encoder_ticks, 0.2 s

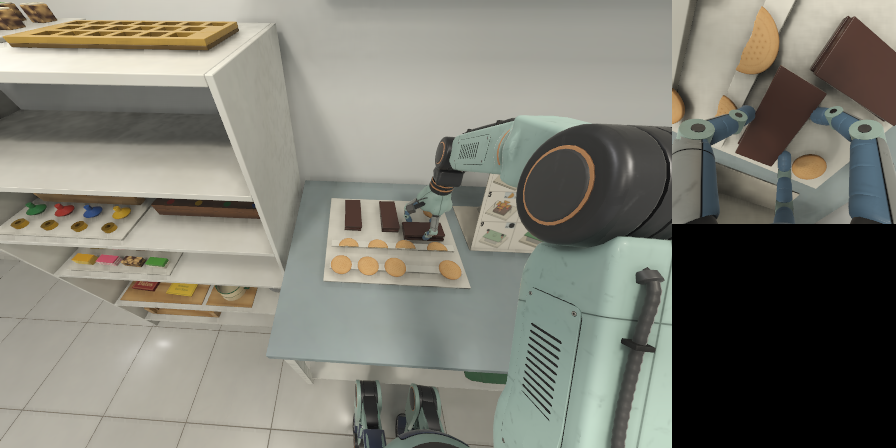R joints 3 27 86 1 56 -6, 530 -22 860, 0 1 -100, 100 6 0, 69, tips 0 -45 147, 36 21 146, -36 21 147. Torso joints 154. Base. Camera 59 216 1400, 64 5 -76, 8 -100 0
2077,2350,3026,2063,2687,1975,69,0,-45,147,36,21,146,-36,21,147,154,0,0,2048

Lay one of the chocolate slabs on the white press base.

2079,2322,3001,2062,2739,1974,54,0,-38,146,34,16,146,-32,17,146,154,0,0,2048
